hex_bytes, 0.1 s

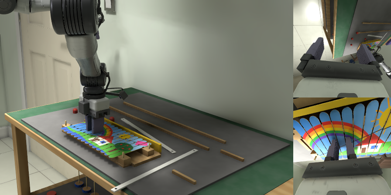R -157 447 1133, 0 100 0, 66 0 -75, 22. L -250 256 1705, 26 92 -31, 58 -40 -71, 94. Base. Camera 492, 0 29 96, 100 -1 0

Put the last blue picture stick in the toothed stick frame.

800800800800800800C09800800800800800800000800800800
